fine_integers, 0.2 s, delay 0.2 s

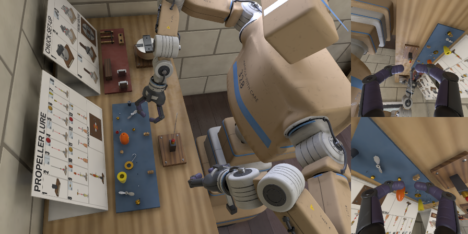R 443 -64 62, 28 30 -91, -71 70 1, 19, tips 0 -18 130, 0 17 131. L 316 239 214, 12 -49 -86, 97 24 0, 22, tips 0 20 130, 0 -19 130. Base. Camera 507 486 944, -17 -52 -84, -98 20 8
44273,-6433,6169,-10591,25315,2375,1862,0,-1799,12985,0,1723,13060,31611,23896,21445,16569,21165,-4526,2159,0,1956,13026,0,-1862,13049,0,0,0

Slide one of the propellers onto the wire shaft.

49395,-11933,3910,-9506,26009,1851,1861,0,-1792,12985,0,1769,13063,31615,23903,21441,16573,21160,-4523,2167,0,1950,13026,0,-1852,13051,-2,-24,-1
